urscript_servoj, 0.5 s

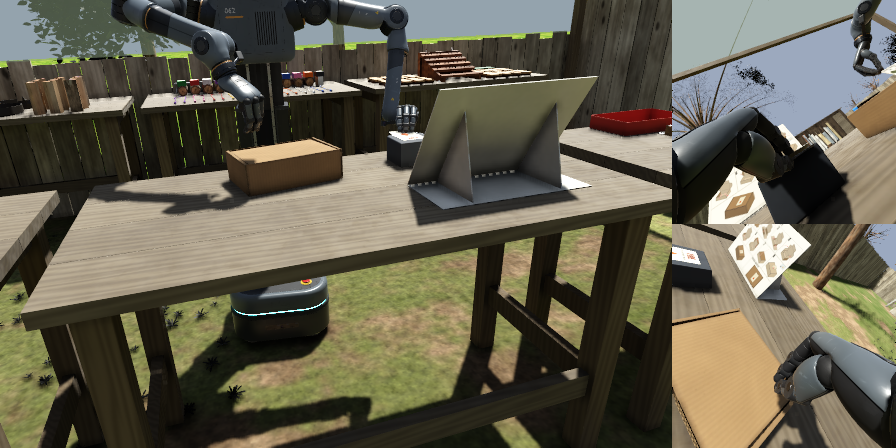R joints 84 45 -92 89 88 -38 21, 632 -6 1017, -14 1 -99, 70 70 -9, 0, tips 17 40 123, 24 52 125, 6 50 124, -13 51 121. L joints -3 86 -66 98 74 74 -5, 420 456 931, 84 -24 -49, -48 13 -87, 0, tips 17 -40 123, 24 -54 125, 6 -54 125, -13 -52 120. Torso joints 764. Base. Camera 1875 62 1249, -91 10 -39, 13 99 -4
servoj([1.4586, 0.7798, -1.6014, 1.5592, 1.5309, -0.6660, 0.3618]) # right
rq_move(255) # right
set_thumb([0.017, 0.040, 0.123]) # right
set_index([0.024, 0.052, 0.125]) # right
set_middle([0.006, 0.050, 0.124]) # right
set_ring([-0.013, 0.051, 0.121]) # right
servoj([-0.0499, 1.5022, -1.1599, 1.7074, 1.2968, 1.2943, -0.0841]) # left
rq_move(255) # left
set_thumb([0.017, -0.040, 0.123]) # left
set_index([0.024, -0.054, 0.125]) # left
set_middle([0.006, -0.054, 0.125]) # left
set_ring([-0.013, -0.052, 0.120]) # left
set_torso([0.764])
set_base([0.000, 0.000, 0.0000])

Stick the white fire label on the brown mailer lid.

servoj([1.4585, 0.7777, -1.6009, 1.5558, 1.5328, -0.6669, 0.3596]) # right
set_thumb([0.017, 0.044, 0.122]) # right
set_index([0.024, 0.049, 0.124]) # right
set_middle([0.006, 0.050, 0.123]) # right
servoj([-0.1128, 1.6177, -1.1533, 1.8410, 1.3246, 1.3363, -0.1186]) # left
set_thumb([0.019, -0.056, 0.117]) # left
set_index([0.023, -0.043, 0.120]) # left
set_middle([0.006, -0.049, 0.122]) # left
set_ring([-0.013, -0.050, 0.120]) # left
set_base([0.000, 0.000, -0.0007])
